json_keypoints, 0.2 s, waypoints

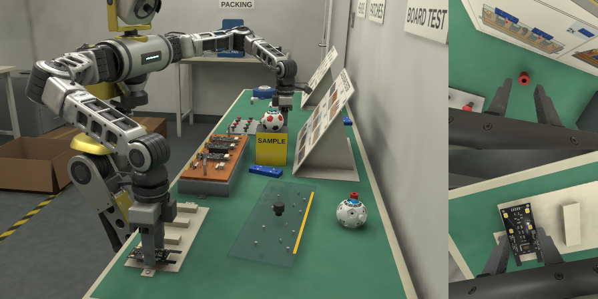R 438 -554 825, -1 0 -100, -19 98 0, 42. L 479 278 861, 0 0 -100, 31 -95 0, 36. Base. Camera 834 -1162 1291, -36 87 -33, 93 38 0
{"right": {"points": [438.3, -554.1, 944.7, 443.5, -584.7, 824.7, 431.7, -524.0, 824.6]}, "left": {"points": [479.2, 277.5, 981.0, 488.0, 251.4, 860.9, 470.7, 304.6, 861.1]}, "base": [0.0, 0.0, 0.000]}

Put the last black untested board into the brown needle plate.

{"right": {"points": [437.5, -550.0, 955.7, 442.2, -577.7, 835.7, 431.6, -522.9, 835.6]}, "base": [0.1, 0.0, 0.000]}
